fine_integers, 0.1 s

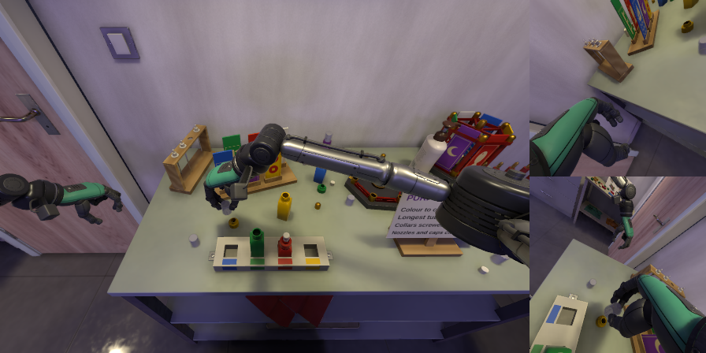R 445 97 941, 1 0 -100, 29 96 0, 15, tips 15 31 124, 24 61 125, 6 61 125, -10 43 56, -22 41 51. L 484 459 848, 1 0 -100, -86 50 -1, 39, tips 15 -20 124, 24 -74 126, 6 -73 125, -10 -40 66, -21 -39 60. Base. Head 0 40. Camera 114 0 1361, 72 0 -70, 0 -100 0
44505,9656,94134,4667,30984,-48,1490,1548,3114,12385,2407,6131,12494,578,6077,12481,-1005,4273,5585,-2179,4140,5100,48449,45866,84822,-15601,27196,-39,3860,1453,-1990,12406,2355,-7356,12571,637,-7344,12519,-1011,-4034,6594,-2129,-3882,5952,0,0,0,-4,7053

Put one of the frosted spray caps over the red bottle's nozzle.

42807,5667,96800,5626,30915,-75,52,1751,5010,11773,2230,5166,12182,550,5118,12080,-1011,4334,5552,-2139,4139,5095,48430,45890,84816,-15602,27190,-28,3850,1466,-1998,12408,2352,-7362,12569,634,-7350,12515,-1015,-4044,6535,-2120,-3893,6001,0,5,1,-8,7050
